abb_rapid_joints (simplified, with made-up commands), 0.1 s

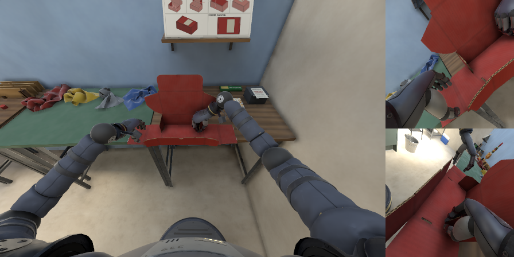R joints 52 12 -41 66 70 -82 -57, 589 -31 887, 2 0 -100, 1 100 0, 0, tips 16 38 123, 20 54 124, 5 50 124, -12 49 121, -25 51 109. L joints 15 48 -20 119 31 -66 32, 530 269 920, 19 -4 -98, -98 10 -19, 57, tips 15 -11 125, 21 -83 125, 4 -83 125, -13 -84 122, -28 -85 109. Torso joints 716. Base. Head 1 49. Camera 123 1 1425, 66 1 -75, 1 -100 0
T_ROB_R: MoveAbsJ [51.9,12.2,-41.4,66.2,70.0,-81.8,-57.4], v10, fine, tool0;
T_ROB_R: g_MoveTo 0.0;
T_ROB_R: Set_thumb [16.4,38.3,123.1];
T_ROB_R: Set_index [20.4,53.6,124.1];
T_ROB_R: Set_middle [4.6,50.1,124.1];
T_ROB_R: Set_ring [-11.9,49.3,121.2];
T_ROB_R: Set_little [-25.0,50.9,109.0];
T_ROB_L: MoveAbsJ [15.4,48.3,-20.3,119.1,30.6,-66.1,32.1], v10, fine, tool0;
T_ROB_L: g_MoveTo 57.2;
T_ROB_L: Set_thumb [14.7,-10.7,124.6];
T_ROB_L: Set_index [21.0,-82.8,125.2];
T_ROB_L: Set_middle [4.3,-83.0,125.0];
T_ROB_L: Set_ring [-12.9,-83.6,121.6];
T_ROB_L: Set_little [-27.8,-85.0,108.9];
Set_torso [716.0];
Set_base [0.0,0.0,0.0];
Set_head [0.7,48.7];

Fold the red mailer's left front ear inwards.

T_ROB_R: MoveAbsJ [51.9,11.4,-41.7,63.1,70.0,-81.2,-59.1], v150, fine, tool0;
T_ROB_R: Set_thumb [15.8,48.2,119.9];
T_ROB_R: Set_index [20.2,49.1,122.6];
T_ROB_R: Set_middle [4.7,49.3,124.2];
T_ROB_R: Set_ring [-11.9,49.1,121.1];
T_ROB_R: Set_little [-27.4,51.4,109.3];
T_ROB_L: MoveAbsJ [12.0,52.0,-17.7,119.6,33.5,-61.8,29.4], v200, fine, tool0;
T_ROB_L: g_MoveTo 57.3;
T_ROB_L: Set_thumb [14.7,-10.6,124.7];
T_ROB_L: Set_index [21.0,-82.6,125.0];
T_ROB_L: Set_middle [3.8,-83.0,125.2];
T_ROB_L: Set_ring [-12.9,-83.4,121.5];
T_ROB_L: Set_little [-27.9,-85.0,108.9];
Set_head [0.5,48.7];
